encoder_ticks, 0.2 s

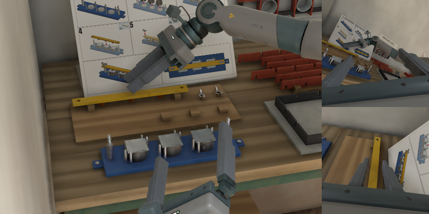R joints 62 7 -47 43 -96 56 -55, 861 36 65, 32 73 -61, 92 -40 0, 38. L joints -19 3 25 139 -88 60 -17, 436 194 190, 72 -67 14, -58 -50 64, 128. Torso joints 701. Base. Camera -111 658 740, 68 -50 -54, -60 -80 -1
2755,2129,1510,2535,957,2682,1422,38,1834,2078,2338,3631,1052,2735,1857,128,701,0,0,2048

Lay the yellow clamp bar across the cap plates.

2748,2116,1515,2499,966,2672,1384,38,1834,2078,2338,3631,1052,2735,1857,128,701,0,0,2048
